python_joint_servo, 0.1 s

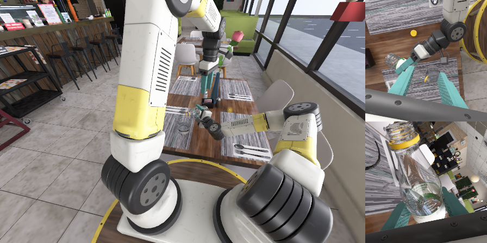R joints 34 84 48 116 -27 -55 -131, 707 70 97, 85 50 -16, 28 -18 94, 59. L joints -25 27 -9 89 -5 67 85, 597 23 323, 0 0 -100, -92 39 1, 50. Camera -52 16 660, 74 15 -66, 20 -98 0
right.servo_j([0.593, 1.470, 0.839, 2.017, -0.474, -0.966, -2.288])
right.gripper.move(0.059)
left.servo_j([-0.435, 0.470, -0.164, 1.555, -0.088, 1.171, 1.488])
left.gripper.move(0.050)

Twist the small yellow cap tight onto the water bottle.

right.servo_j([0.593, 1.470, 0.839, 2.017, -0.474, -0.967, -2.289])
right.gripper.move(0.056)
